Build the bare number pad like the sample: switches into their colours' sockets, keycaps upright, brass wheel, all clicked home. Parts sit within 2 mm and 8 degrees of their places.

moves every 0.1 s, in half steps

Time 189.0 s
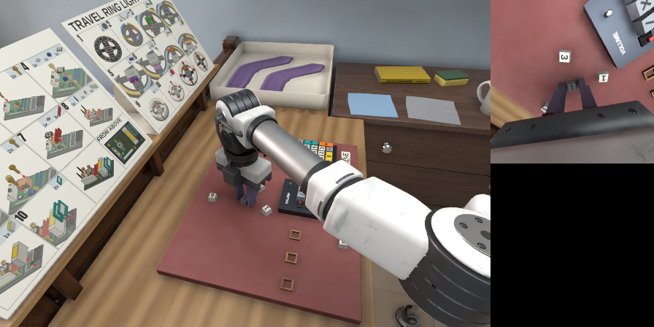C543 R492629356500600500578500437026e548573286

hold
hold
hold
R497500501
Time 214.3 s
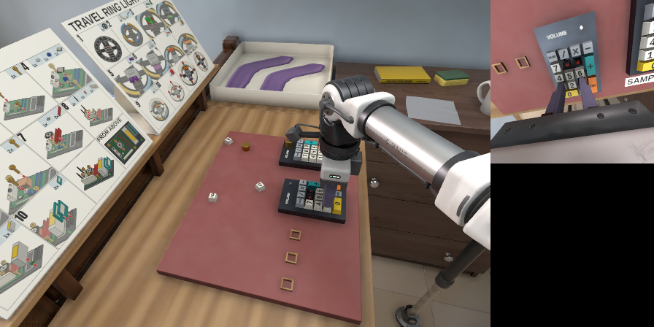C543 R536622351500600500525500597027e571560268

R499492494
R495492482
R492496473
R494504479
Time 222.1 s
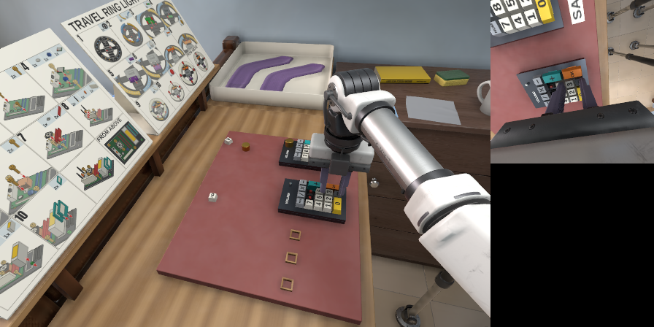C543 R538621355500600500597500476027e564573269

R516504494
R506516499
R500528500
R500530500
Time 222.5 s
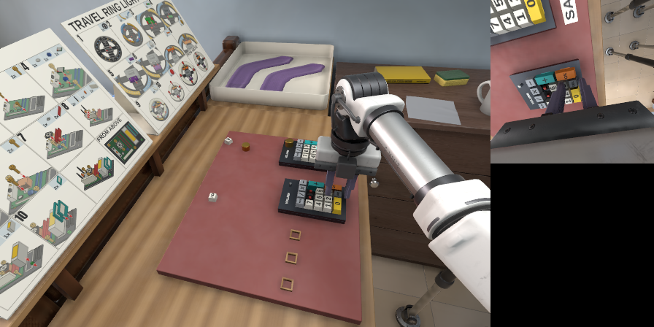C543 R541622354499600500597501476027e565574268

hold
hold
R502528501
hold
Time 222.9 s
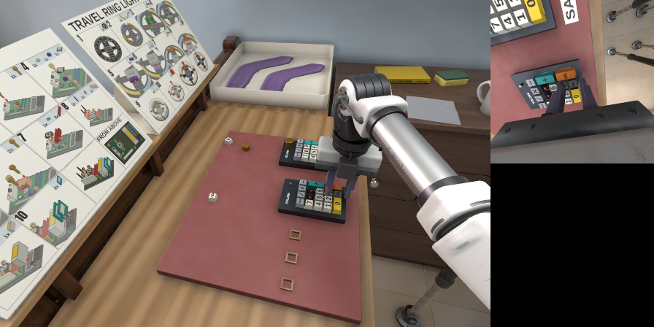C543 R541622354498600501597502476027e566574267

R502516501499500494497
R502494501
R494482501499506494500
R482480502499518497500
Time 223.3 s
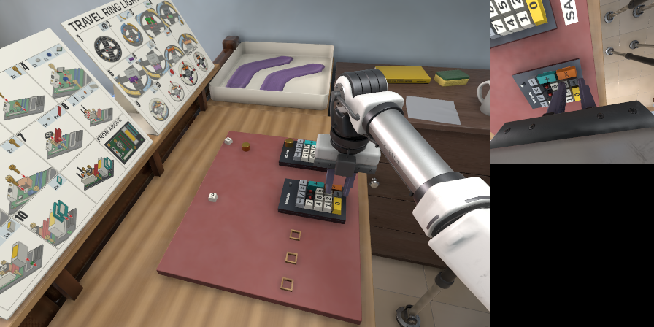C543 R540620354500600500596500473024e565573268

R457486503498534499500
R426494506500552500500
R400498510500568500500e466494530
R380500511500574500500e459490540
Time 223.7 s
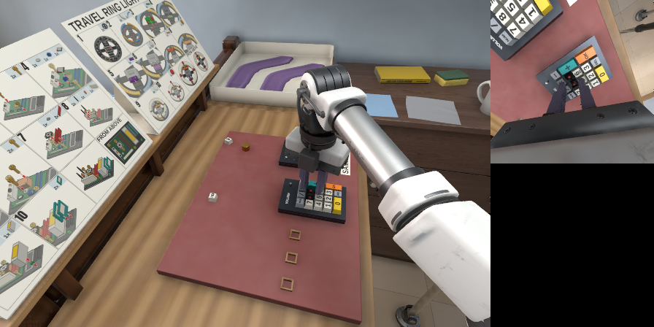C543 R524619355501600500579500438024e559575272

R366500509499576502500e451500549
R361504510499576502500
R360506512501576503500
R362508512501576503500
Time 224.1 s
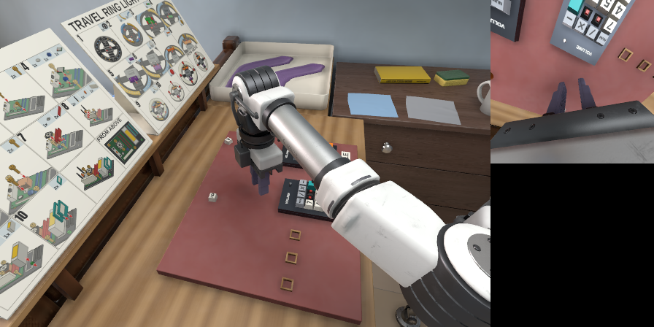C543 R497620357501600500536500407024e549576284

R371510510501576503500
R384512509499574502500
R409514507499562502500
R439516505501546503500
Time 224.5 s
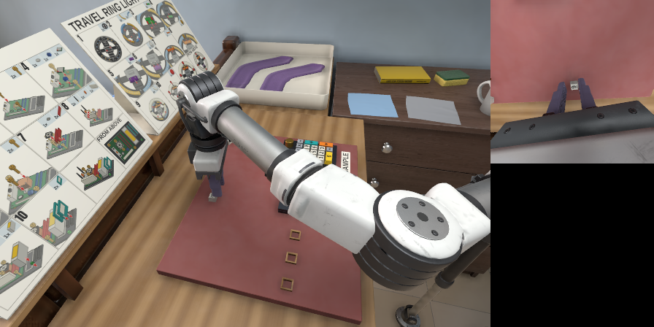C543 R475623359501600500489500401024e540579297

R466512504501528503500
R484506502
hold
hold
hold
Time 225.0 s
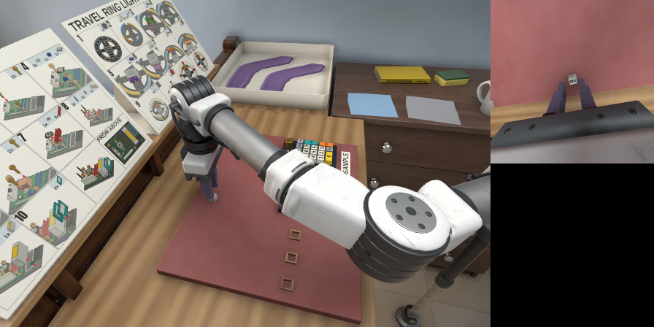C543 R472624359500600500481500402024e538580300

R501508498500498500500
R502518497
R502526497500498500500
R500526500
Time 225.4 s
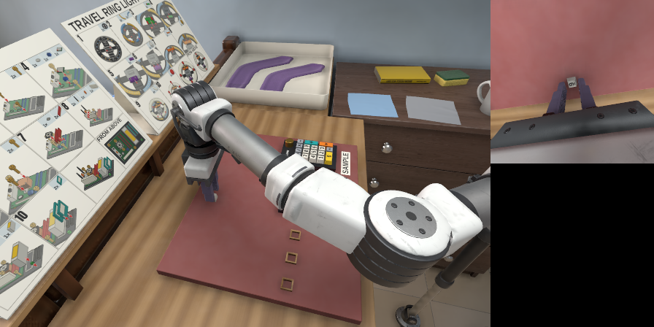C543 R473627359500600500482500402024e539581299

R499518502
hold
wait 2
R500500500500500500476
hold
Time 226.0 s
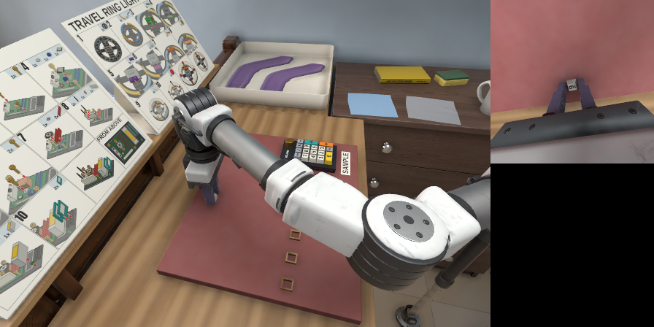C543 R473629359500600500482500402024e538582299

hold
hold
hold
hold
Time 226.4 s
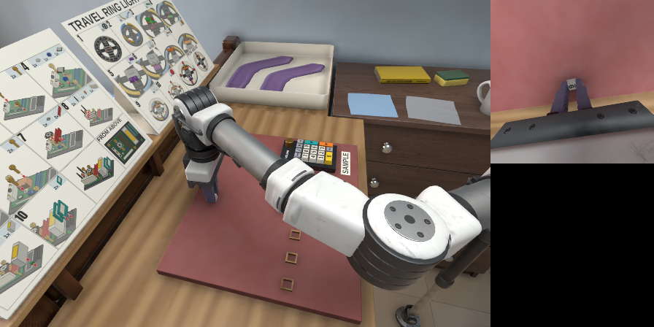C543 R473629359500600500482500402015e538582299

R508496498500492500500
R522480500500478500500
R547464498500456500500
R579462497500434500500
